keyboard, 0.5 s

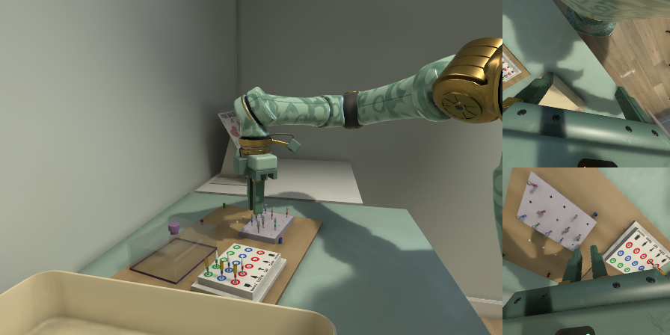R 8 241 631, 0 100 -1, 40 -1 -92, 17. L 273 16 189, 0 100 0, 40 0 -92, 110. Base. Camera 335, 0 24 97, 100 0 0

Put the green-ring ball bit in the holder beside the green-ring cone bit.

R> d13 f11 w89
